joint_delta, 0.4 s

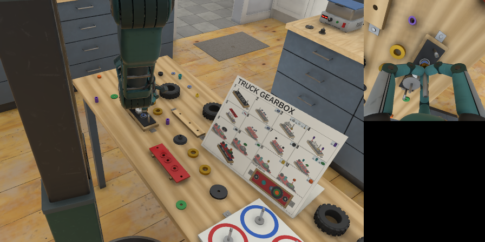R joints -85 20 68 -38 -76 -105, 184 428 62, 0 -1 -100, -96 -27 0, 3, tips 0 -9 136, 9 5 136, -8 5 136. Torso joints 811. Base. Camera -57 -584 836, 29 72 -63, 94 -33 5

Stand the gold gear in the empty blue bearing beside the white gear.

R494505479498519505497t500508494i489494491m511494491 B500500500
